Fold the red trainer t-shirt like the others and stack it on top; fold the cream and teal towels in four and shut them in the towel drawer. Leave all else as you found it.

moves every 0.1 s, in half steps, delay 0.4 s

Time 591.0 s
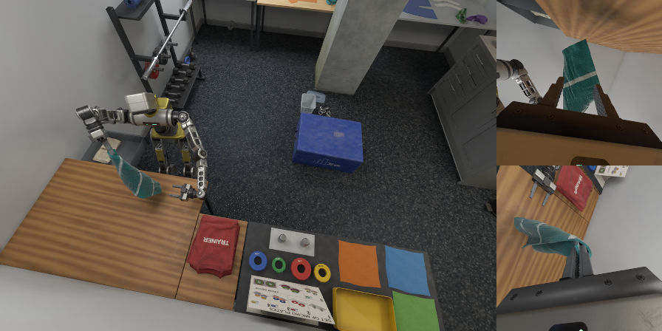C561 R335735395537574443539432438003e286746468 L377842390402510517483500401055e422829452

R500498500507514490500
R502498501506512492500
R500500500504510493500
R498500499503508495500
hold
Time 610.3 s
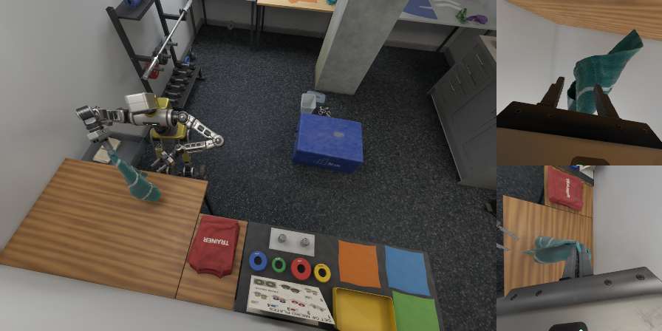C561 R335735395537574443506437423003e286746468 L344831425433504426574500433055e452824477

hold
hold
hold
hold
hold
hold
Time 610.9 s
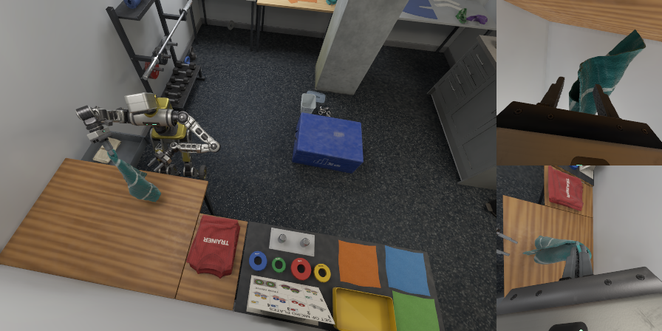C561 R335735395537574443506437423003e286746468 L341831426439504421579500439055e447828471

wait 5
L490500491504498498500
L480502477506498494496
L475502469507498493500
L476504467506498494500
L476504467508498496500
L476504467509498494495
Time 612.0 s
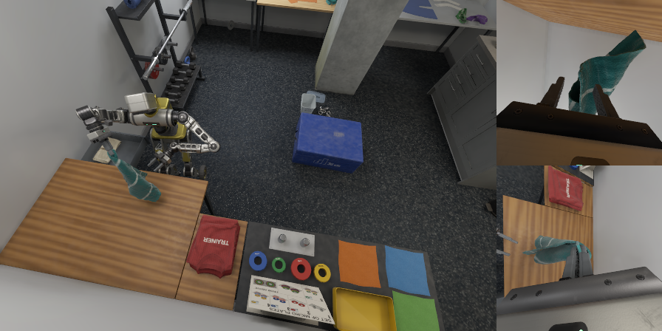C561 R335735395537574443506437423003e286746468 L340831425439505421579501439055e446828470

L476502467507498493500
L477504470506498494500
L486502481504498498500
hold
hold
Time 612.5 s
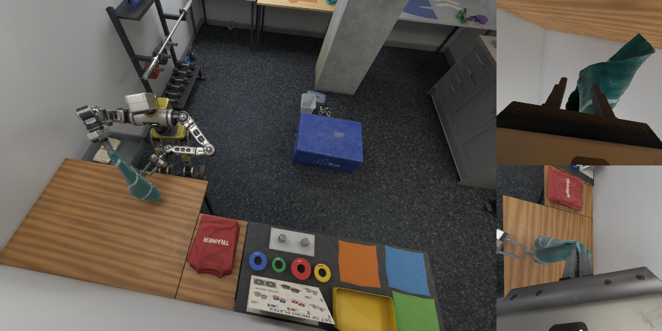C561 R335735395537574443506437423003e286746468 L333832415441515420581500441046e436825459

hold
hold
hold
L499500502
hold
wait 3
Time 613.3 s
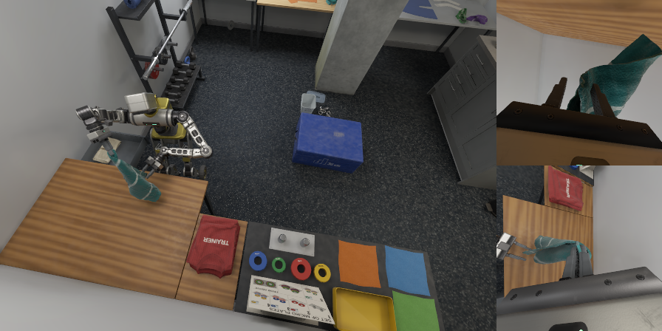C561 R335735395537574443506437423003e286746468 L330832412442518420581500442046e434825457

L502500501500500500460
L502500501500500500460
L500502500500500500469
hold
hold
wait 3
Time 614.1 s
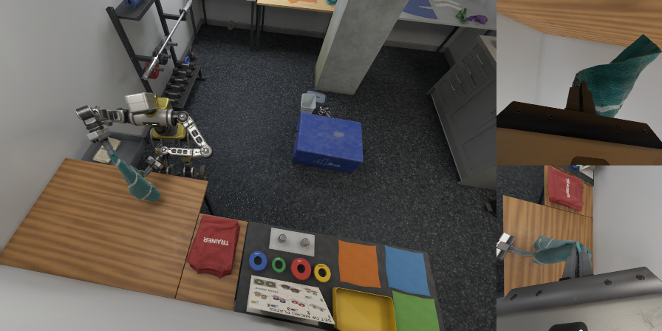C561 R335735395537574443506437423003e286746468 L330832412442517420581500442003e434825457

hold
hold
hold
hold
hold
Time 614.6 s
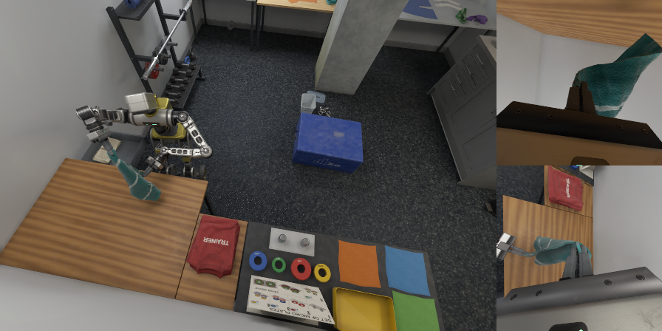C561 R335735395537574443506437423003e286746468 L330832412442518420581500442003e434825457

hold
hold
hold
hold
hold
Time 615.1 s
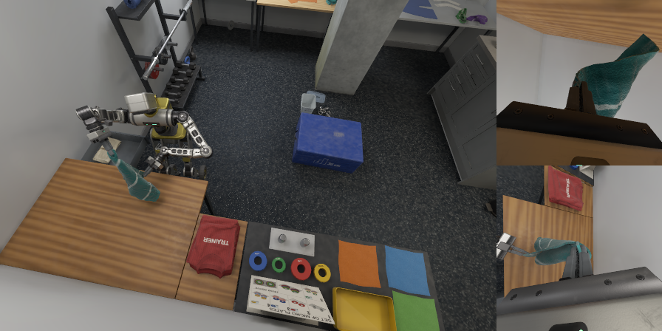C561 R335735395537574443506437423003e286746468 L330832412442518420581500442003e434825457

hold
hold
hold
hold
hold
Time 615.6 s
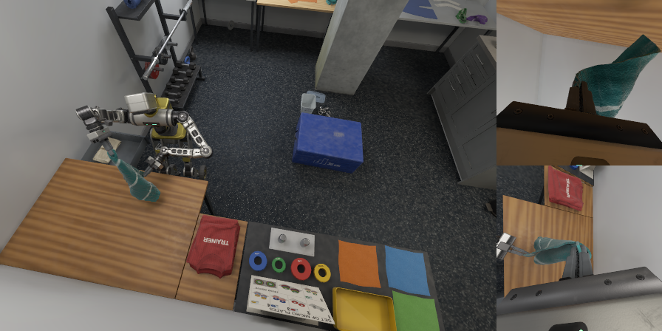C561 R335735395537574443506437423003e286746468 L330832412442518420581500442003e434825457

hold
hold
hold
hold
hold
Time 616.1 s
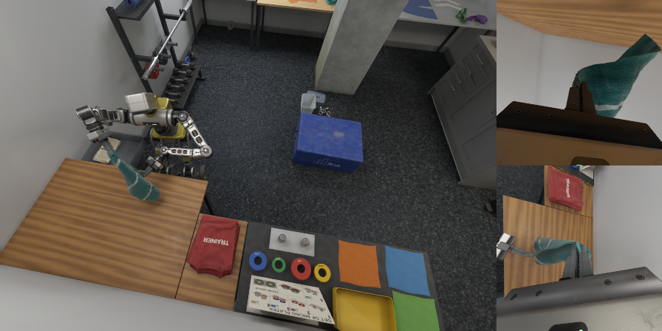C561 R335735395537574443506437423003e286746468 L330832412442518420581500442003e434825457

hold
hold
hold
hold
R489500505496490509500 L508492498501506498500
R479502510493480517500 L518488495502514497500
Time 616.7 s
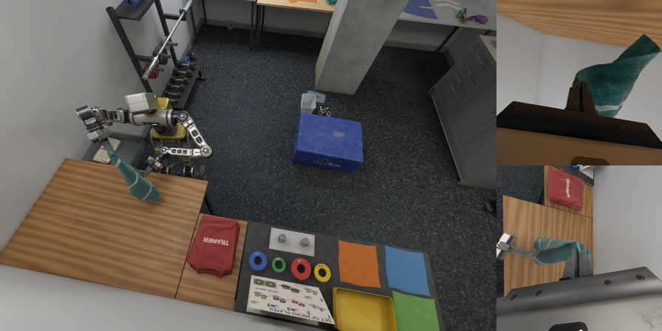C561 R335735395537574443506437423003e286746468 L330832412442518420581500442003e434825457

R473502511492476519500 L523484494503516495500
R474504509492476519500 L523486494505516496500
R474504509492476519500 L521486495505516496500
R474504509494478520500 L521486495503516495500
R474502509493478522500 L522484496503516495500
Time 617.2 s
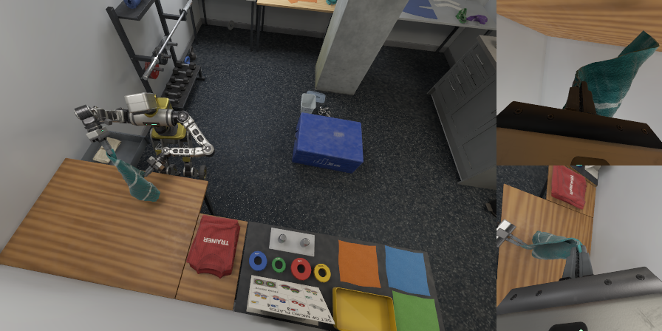C561 R332735396536575444519436426003e284746468 L333831411438519424577499437003e438822459

R476502510491476520500 L523486494504516498500
R476502510492476519500 L523486494504518498500
R474504509494476520500 L522486496503518495500
R474504509494476520500 L522486496503516495500
R474502509492476519500 L522486496505516496500
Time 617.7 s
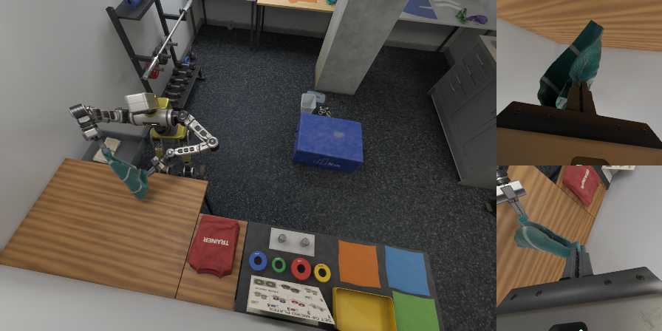C561 R324736399533578446549437440003e276746468 L339826410427525436566499425003e448809466

R474504509492478519500 L519486496505516496500
R474506509494478520500 L519484496502516497500
R476508510494478520500 L519484496502514494500
R479510510493476517500 L522484496504512491500
R476512510494476516500 L523482494505510489500e462400518
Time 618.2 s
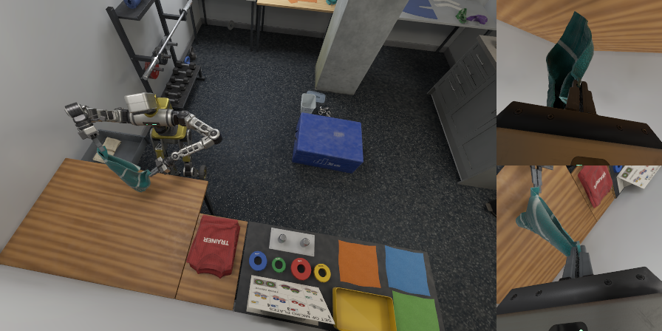C561 R317737401531580448571445457003e270746469 L345822408419530449554500416003e451792471

R475514512496476517500 L524482497504510486500e478440519
R479516513495476518500 L524484500504512486500e492470516
R479516513495476518500 L526484498506512487500e499484512
R475516512495474518500 L524486497506512487500e499488509
R475516512496474517500 L524484497506512487500e497488508
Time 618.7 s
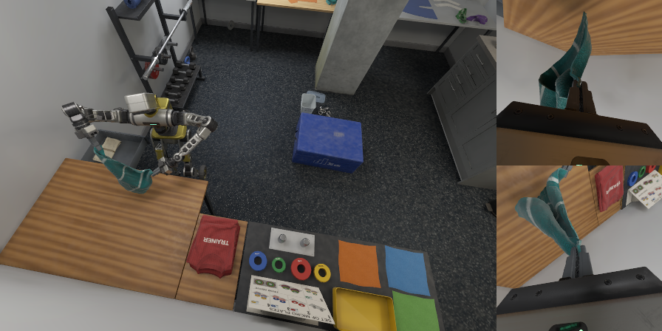C561 R311740404529582450586455475003e265747469 L350818407417537458545499411003e445769474

R475516512496474517500 L524484497506512487500e496488507
R475516512495474518500 L526482498504512486500e494488506
R477516513495476518500 L526480498503512488500e495490504
R477516513495476518500 L523480498505512489500e497496501
R475516512495474518500 L523480498505512489500e498500496
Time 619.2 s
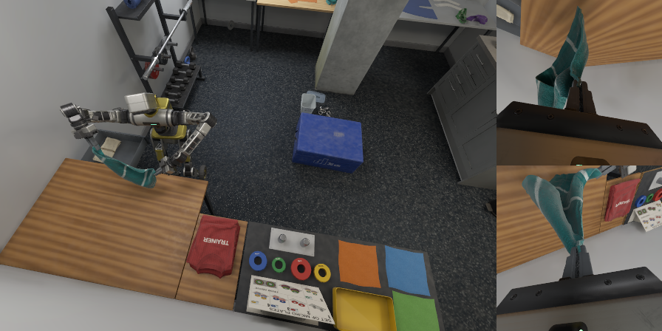C561 R305745407526584453596471501003e255750469 L358813407418550471533499406003e444763478

R475518512495474518500 L523484498505512489500e499502494
R478522514495474518500 L524482500500512486500e501502498
R480524515496474517500 L525482502495510482500e502500504
R482526517499474516500e474512509 L524482504492508480500e502498508
R483528518499474516500 L522480503491508482500e503498507
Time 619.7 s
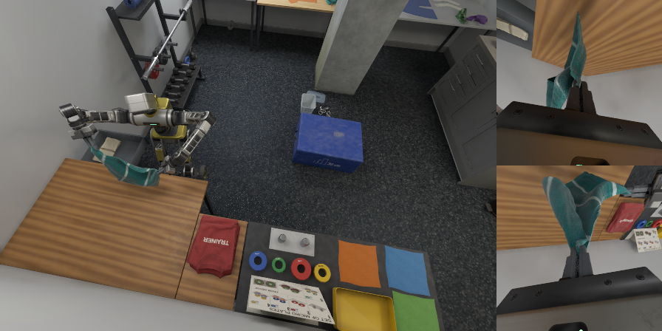C561 R299749411523586454596487523003e250753470 L364808406422559481524500403003e443762478

R483530518497474515500 L522480503491508482500e503498507
R484530516496474517500 L524482504489510481500e503498507
R484530516496474517500 L524482504489510481500e504500505
R484530516499474516500 L524482504491508482500e503502502
R482530517499474516500 L524480504492508480500e503502502
